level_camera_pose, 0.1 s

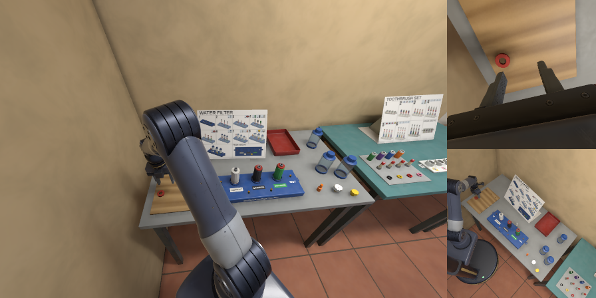R -274 632 472, 1 100 -1, 99 -1 11, 54. Base. Camera 731, 0 67 74, 100 0 0
R432658368501600499599499511054 B500500500

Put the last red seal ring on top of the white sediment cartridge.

R423666367500600500599500511054
